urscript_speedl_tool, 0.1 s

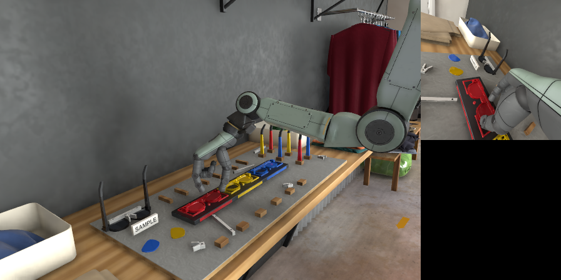R -16 367 844, -1 99 -14, -100 -1 1, 23, tips 20 27 149, 20 85 150, 8 53 89, -13 48 80. Base. Camera 436, -1 26 97, 100 5 0

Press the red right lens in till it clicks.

speedl(in_tool([0.000, 0.001, 0.004, 0.22, 0.01, -1.32]), a=5)
rq_move(203)
set_thumb([0.000, 0.000, 0.000])
set_index([0.000, 0.000, 0.000])
set_middle([0.000, 0.000, 0.000])
set_ring([0.000, 0.000, 0.000])
set_base([0.000, 0.000, 0.00])
